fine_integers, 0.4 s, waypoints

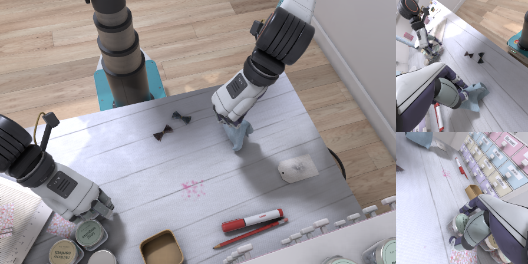R 600 -134 778, 0 0 -100, 71 71 0, 63, tips 15 8 122, 24 87 123, 6 87 123, -9 31 79, -18 32 70. L 525 201 846, 9 25 -97, -6 97 24, 0, tips 16 -40 121, 23 -54 121, 5 -52 121, -8 -29 64, -17 -31 57. Camera 823 -4 1405, -45 18 -88, 30 95 5
60047,-13400,77840,11993,29018,48,6340,1543,848,12207,2371,8682,12300,589,8693,12288,-908,3149,7862,-1836,3229,7035,52459,20095,84645,-678,30253,3757,0,1623,-3994,12135,2321,-5399,12094,540,-5177,12149,-784,-2873,6437,-1702,-3085,5693

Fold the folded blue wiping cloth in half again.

60042,-13388,77847,11991,29014,44,6349,1544,872,12205,2410,8655,12296,589,8714,12289,-921,3096,7763,-1765,3263,7010,52659,18932,85123,-1007,30409,-653,0,1688,-5639,11417,2164,-4527,11803,551,-4576,11895,-813,-2884,6271,-1592,-3063,5858
